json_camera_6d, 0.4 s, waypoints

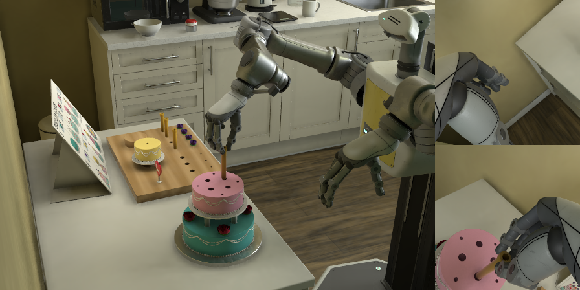R 18 5 1477, -1 91 42, -85 22 -49, 7, tips 17 39 134, 26 63 135, 6 61 135, -11 47 60. L 278 97 1145, 0 89 45, 97 -10 21, 104, tips 9 10 133, 25 -112 135, 6 -113 135, -11 -113 131. Base. Camera 947, -1 -89 -45
{"right": {"position": [0.018, 0.005, 1.477], "rotation": [0.534, 0.359, -0.766, -0.846, 0.216, -0.488], "gripper": 0.007, "thumb": [0.017, 0.039, 0.134], "index": [0.026, 0.063, 0.135], "middle": [0.006, 0.061, 0.135], "ring": [-0.011, 0.047, 0.060]}, "left": {"position": [0.278, 0.097, 1.145], "rotation": [-0.230, -0.437, 0.870, 0.973, -0.103, 0.205], "gripper": 0.104, "thumb": [0.009, 0.010, 0.133], "index": [0.025, -0.112, 0.135], "middle": [0.006, -0.113, 0.135], "ring": [-0.011, -0.113, 0.131]}, "base": [0.000, 0.000, 0.000]}

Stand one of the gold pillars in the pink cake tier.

{"right": {"position": [0.018, 0.035, 1.492], "rotation": [0.533, 0.360, -0.766, -0.846, 0.215, -0.488], "gripper": 0.000, "thumb": [0.014, 0.051, 0.130], "index": [0.024, 0.054, 0.132], "middle": [0.006, 0.057, 0.133], "ring": [-0.011, 0.047, 0.060]}, "left": {"position": [0.278, 0.097, 1.145], "rotation": [-0.230, -0.437, 0.869, 0.973, -0.103, 0.205], "gripper": 0.104, "thumb": [0.009, 0.010, 0.133], "index": [0.025, -0.112, 0.135], "middle": [0.006, -0.113, 0.135], "ring": [-0.011, -0.113, 0.131]}, "base": [0.000, 0.000, 0.000]}
